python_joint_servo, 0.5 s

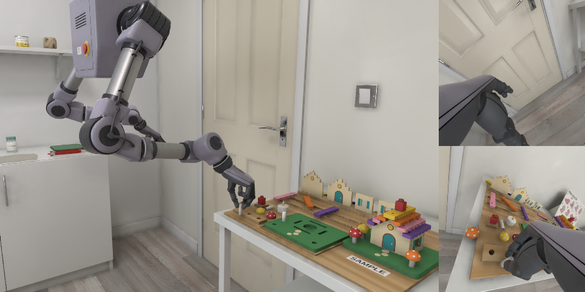R joints -34 10 115 -18 -51 46, 282 -359 852, 1 0 -100, 86 -51 1, 4, tips 15 35 124, 21 54 125, 5 54 126, -12 41 57, -27 39 52. L joints -32 33 119 15 -48 21, 329 387 892, 0 1 -100, -100 0 0, 96, tips 15 12 123, 26 -105 124, 5 -106 125, -16 -106 122, -40 -102 103. Torso joints 575. Base. Camera -386 -1149 1237, 58 79 -18, 81 -59 1
right.servo_j([-0.593, 0.169, 2.006, -0.311, -0.899, 0.801])
right.gripper.move(0.004)
right.move_thumb(0.015, 0.035, 0.124)
right.move_index(0.021, 0.054, 0.125)
right.move_middle(0.005, 0.054, 0.126)
right.move_ring(-0.012, 0.041, 0.057)
right.move_little(-0.027, 0.039, 0.052)
left.servo_j([-0.565, 0.572, 2.080, 0.254, -0.837, 0.365])
left.gripper.move(0.096)
left.move_thumb(0.015, 0.012, 0.123)
left.move_index(0.026, -0.105, 0.124)
left.move_middle(0.005, -0.106, 0.125)
left.move_ring(-0.016, -0.106, 0.122)
left.move_little(-0.040, -0.102, 0.103)
torso.move(0.575)
base.move(0.000, 0.000, 0.000)

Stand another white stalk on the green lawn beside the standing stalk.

right.servo_j([-0.576, 0.528, 1.996, -0.162, -1.042, 1.170])
right.gripper.move(0.000)
right.move_thumb(0.016, 0.047, 0.120)
right.move_index(0.020, 0.048, 0.123)
right.move_middle(0.005, 0.048, 0.123)
right.move_ring(-0.012, 0.044, 0.056)
right.move_little(-0.027, 0.040, 0.051)
left.servo_j([-0.565, 0.574, 2.080, 0.255, -0.836, 0.366])
